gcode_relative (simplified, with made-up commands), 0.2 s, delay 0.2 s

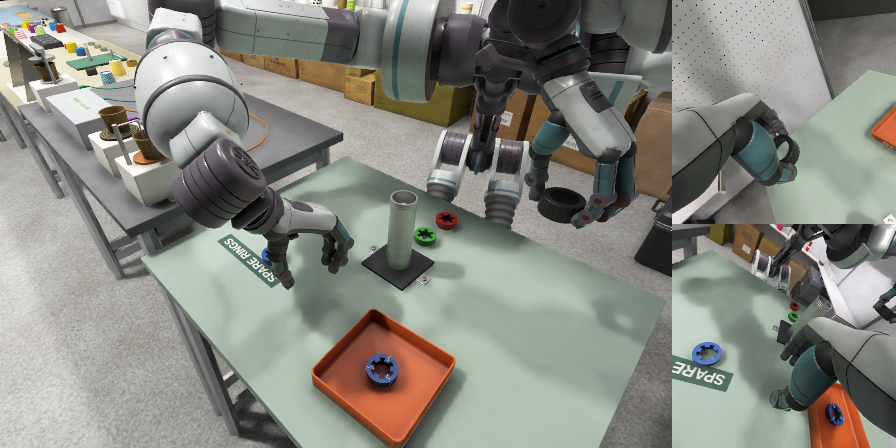R 625 -226 81, 0 1 -100, -83 56 0, 60, tips 22 17 153, 30 98 155, 6 98 155. L 506 125 225, -1 0 -100, -57 -82 1, 50, tips 21 -22 153, 30 -92 155, 6 -92 155. Camera 1043 6 544, -73 -31 -61, -38 93 -3

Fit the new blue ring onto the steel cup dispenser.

T1 G91 G1 X-23.6 Y-38.3 Z-2.8 A0.3 B0.5 C8.5 S60.1
T2 G91 G1 X0.0 Y-0.1 Z0.0 A0.0 B0.0 C0.0 S34.3
